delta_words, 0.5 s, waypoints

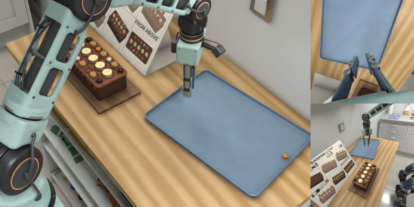R 98 938 966, 1 100 0, -27 0 -96, 26. Base. Camera 1066, 0 72 69, 100 0 0

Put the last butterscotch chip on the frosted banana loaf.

R right 170 down 29 near 100 cw 9 tipright 1 B500500500
